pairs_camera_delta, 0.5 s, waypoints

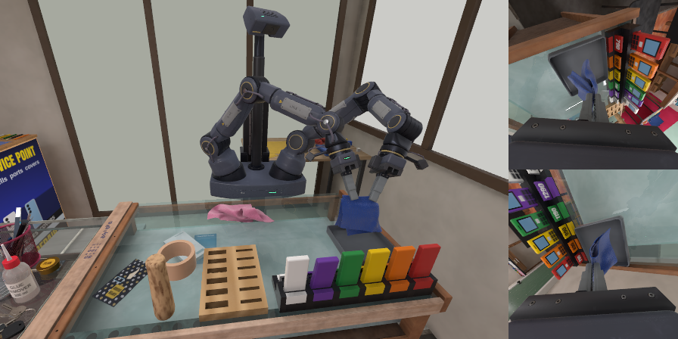R 288 76 684, 25 96 -12, 12 9 99, 3. L 343 80 677, -42 91 -3, -13 -9 -99, 4. Base. Camera 1405, 2 -92 -40

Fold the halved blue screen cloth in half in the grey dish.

R: position x=+9 y=+18 z=-32 rotation rx=-7.6 ry=-12.5 rz=-5.4 grip=+1 | L: position x=+10 y=+12 z=-22 rotation rx=-7.6 ry=-12.7 rz=-5.4 grip=+1 | base forward=+0 left=+0 turn_left=+0.0
